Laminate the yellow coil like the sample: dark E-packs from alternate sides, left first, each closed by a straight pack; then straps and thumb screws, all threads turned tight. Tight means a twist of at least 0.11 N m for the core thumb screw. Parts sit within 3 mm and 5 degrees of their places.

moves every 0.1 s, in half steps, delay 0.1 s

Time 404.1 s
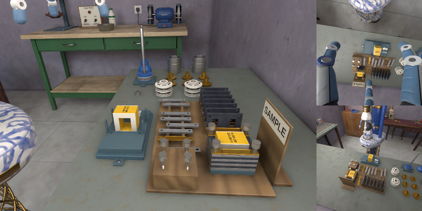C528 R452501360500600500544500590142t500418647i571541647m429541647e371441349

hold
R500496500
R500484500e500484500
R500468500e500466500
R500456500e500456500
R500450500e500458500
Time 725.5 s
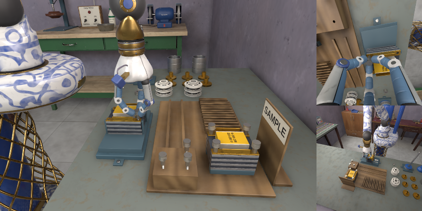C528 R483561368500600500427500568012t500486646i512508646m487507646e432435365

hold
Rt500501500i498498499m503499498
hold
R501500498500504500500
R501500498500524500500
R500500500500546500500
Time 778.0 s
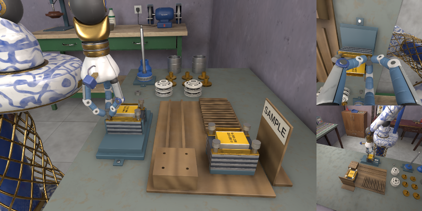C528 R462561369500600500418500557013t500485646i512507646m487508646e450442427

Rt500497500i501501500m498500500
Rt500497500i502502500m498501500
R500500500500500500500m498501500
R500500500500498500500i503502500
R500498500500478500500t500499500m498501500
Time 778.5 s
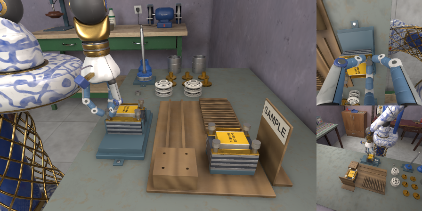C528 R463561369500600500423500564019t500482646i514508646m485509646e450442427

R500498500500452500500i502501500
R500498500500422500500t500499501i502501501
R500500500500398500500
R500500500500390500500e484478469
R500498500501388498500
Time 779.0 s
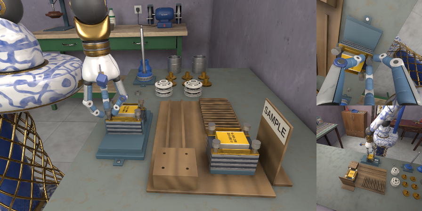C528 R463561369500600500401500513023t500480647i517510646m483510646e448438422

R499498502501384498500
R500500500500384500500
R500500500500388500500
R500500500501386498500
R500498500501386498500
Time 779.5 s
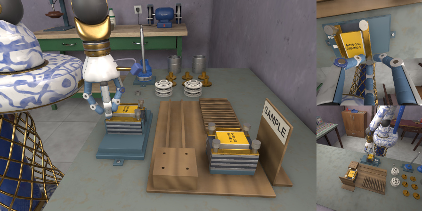C528 R463561370500600500442500418024t500480647i517510647m483510646e442432412

R500498500500386500500
R500500500500384500500e487490471
R500500500501386498500
R498500499501386498500
R497498501500388500500
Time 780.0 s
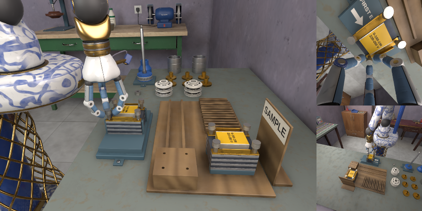C528 R463561370500600500547500412024t500480647i517510647m483510646e438428402

R500500500500386500500
R500500500500384500500
R500500500500388500500
R499500502500388500500
R500498500501388498500
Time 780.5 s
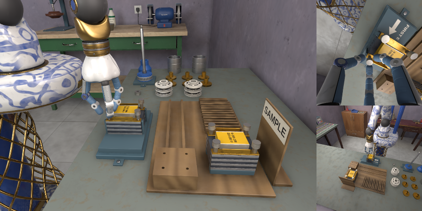C528 R462561370500600500600500501024t500480647i517510647m483510646e434426394

R500498500501388498500
R498500499500388500500
R500500500500388500500e492500479
R500500500500386500500
R498500499500388500500
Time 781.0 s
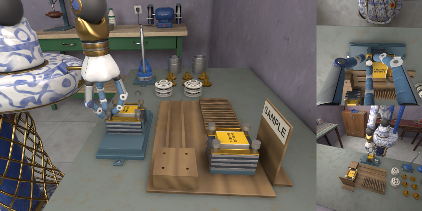C528 R462561370500600500545500589024t500480647i517510647m483510646e430425386

R498500499500388500500
R500500500500390500500t500503500i497498500m501499501
R500500500501412498500t500506500i495497500m503498501
R500500500501444498500m504497500
R500500500500492500500t500504500i496498500m505497500
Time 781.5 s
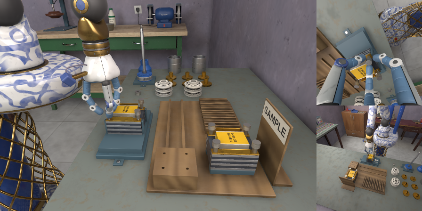C528 R462561370500600500445500584018t500484647i514508647m484509647e426426378

R500500500500538500500t500503498i497498498m504498498
R499500502500578500500t500504497i496498497m504497497
R499500502500604500500i496498497
R500498500499616502500t500506498i495498498m505495497
R500498500499616502500m505495498
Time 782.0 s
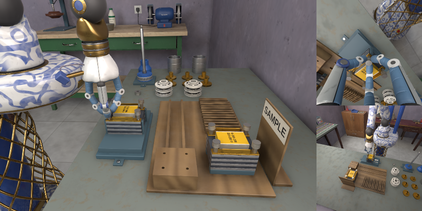C528 R462562370500600500490500600013t500485646i512506645m487508646e428426382

R500498500500616500500
R500498500500618500500e513500532
R500498500500618500500
R500498500500616500500
R501500498502616501500
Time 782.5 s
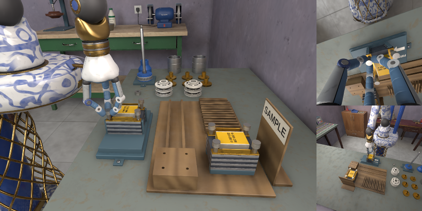C528 R462561370500600500591500542012t500487646i512507646m488509647e432426391

R501500498502616501500
R498498499499616502500i494498498m504493497
R498498499499616502500e516506538
R498500499500618500500
R498500499500618500500
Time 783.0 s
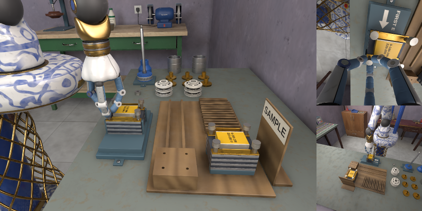C528 R463561370500600500578500437012t500486647i512507647m488508647e437427400

R498500499499618502500
R498500499499614502500
R497500501500614500500
R497500501502618501500e520516540
R497500501502618501500
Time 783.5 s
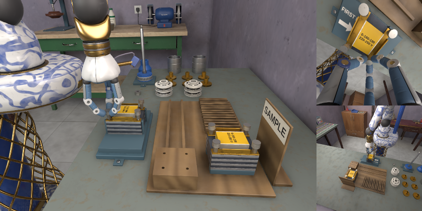C528 R463561369501600500477500403012t500486647i512506647m488508647e441430409

R497500501499616502500
R497500501499616502500
R497500501501616503500
R499500502502616501500
R499500502500616500500e520528543
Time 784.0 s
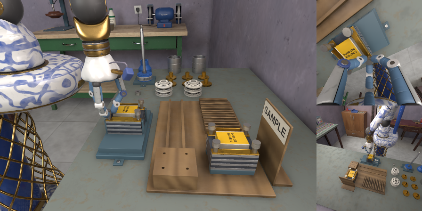C528 R463561369500600500402500478012t500486647i511506647m487508647e446436420

R499500502499616502500
R499500502501618503500
R500500500502618501500
R500500500500612500500t500504499i495499498m503495498
R500500500499590502500t500501499i499500499m501498499
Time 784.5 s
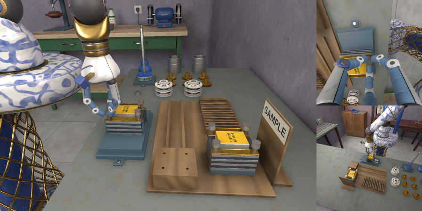C528 R462561369500600500429500571012t500486647i512506647m487508647e451443428

R500500500499562502500t500499500i501500500m499500500e509522520
R502500501500532500500t500498500i501501500m499501500
R500500500t500498500i501501500m498501500
Rt500497500i502501500m498501500
Rt500495500i504503500m496502500
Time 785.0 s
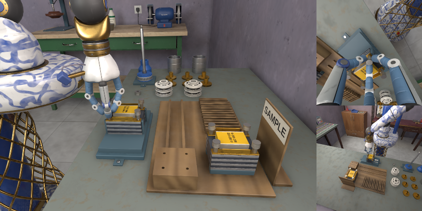C528 R463561370500600500472501596016t500484647i514508647m486509647e452447432

Rt500496500
Rm498501500
R500500500500496500500
R500500500500478500500
R500500500500454500500
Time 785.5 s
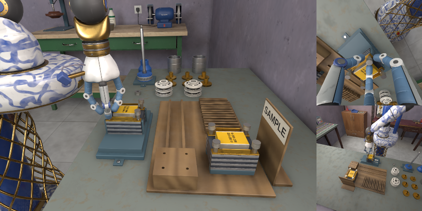C528 R463561370500600500471500596024t500480647i517510647m483510647e452447432

R500498500500422500500
R500498500500396500500
R499500502500384500500e487474471
R500500500500384500500
R500498500501382498500
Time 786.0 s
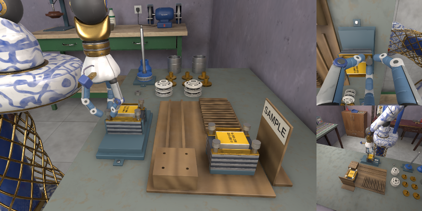C528 R463561370500600500412500548024t500480647i517510647m483510647e449441426

R500498500501382498500
R500500500501384498500
R500500500500382500500
R500498500498382499500
R499498502501382498500e481482467
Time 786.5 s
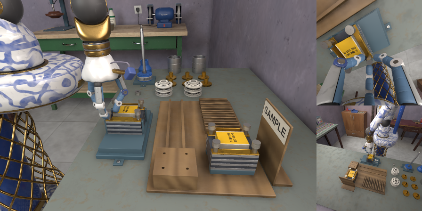C528 R463561370500600500419500442025t500480647i518510647m483510647e445433415

R498500499501382498500
R500500500500384500500
R500498500500384500500
R500500500501382498500
R500500500501384498500
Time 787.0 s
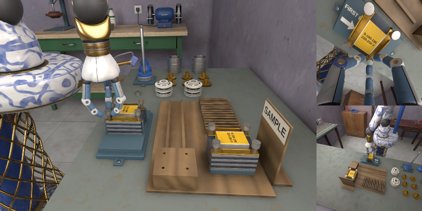C528 R463561370500600500528500404025t500480647i518510647m483510647e438428403

R498500499500382500500
R500498500500382500500
R500500500500382500500
R500500500500384500500
R500500500500384500500
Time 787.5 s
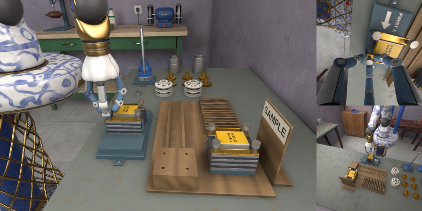C528 R462561370500600500599500484025t500480647i518510647m483510647e434426394

R500500500501382498500
R498498499501384498500
R498498499500384500500
R499500502500384500500e491500480
R500500500500384500500
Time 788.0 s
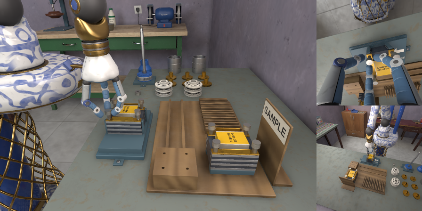C528 R462561370500600500566500575025t500480647i518510647m483510647e430425387

R500500500500382500500
R500500500500386500500
R500500500500390500500t500504500i497498500m503498500
R500500500501412498500t500506500i495497500m505497500
R498500499501442498500
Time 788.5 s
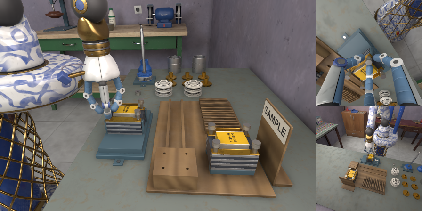C528 R462561370500600500455500589022t500481647i517510647m484510647e427426379

R500500500500490500500t500502499i498499499m501499499
R499500502500538500500t500505498i494496497m506497497
R499500502500578500500t500504498i495497497m505497497
R500498500500604500500i496498498
R500498500500614500500i497499499m503497499
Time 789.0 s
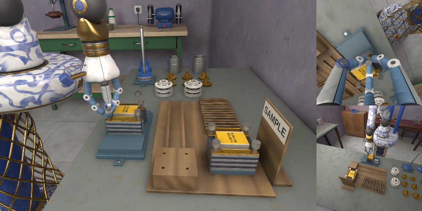C528 R462561370500600500469500595013t500485646i512506646m488508646e427426381

R500498500499616502500
R500498500501616503500i496499499m504495498
R500500500500616500500t500504498i495499498m505494497e516500531
R500500500500618500500
R500498500500618500500
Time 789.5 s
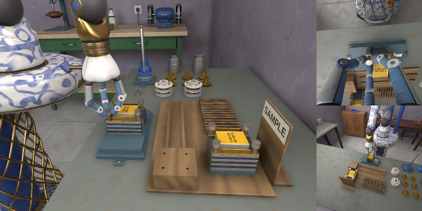C528 R462561370500600500579500562012t500486646i511507646m488509646e432426390

R499500497500618500500m504494497
R498500499501616503500
R500498500501616503500t500503499m504494497
R500500500500618500500
R498500499500616500500e516508536
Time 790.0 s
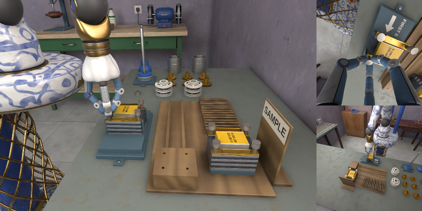C528 R463561370500600500594500466012t500486646i512507646m488508646e435426396

R498498499499618502500
R500500500499616502500
R500500500500616500500
R497500501500618500500
R499500502499616502500
